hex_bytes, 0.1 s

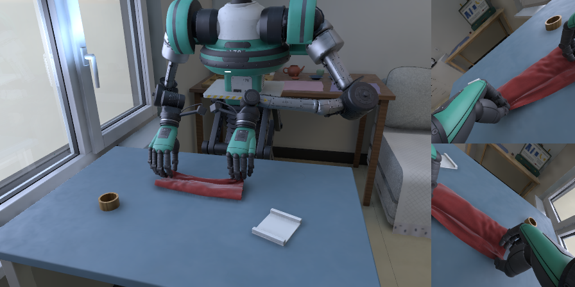R -149 455 876, 5 100 0, -30 1 -95, 27, tips 15 26 124, 21 68 125, 4 68 125, -12 68 122, -28 70 109. L 43 443 817, -2 100 2, 29 -1 96, 0, tips 14 -43 124, 22 -49 125, 3 -50 125, -12 -47 122, -27 -49 109. Base. Camera 478, -1 39 92, 100 3 0

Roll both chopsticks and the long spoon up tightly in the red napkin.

7FB7D27DF800800800B7F800800800800800800800800800800800800800800800800800800800800800FFF800800800800800800800800800800800800800800800800800800
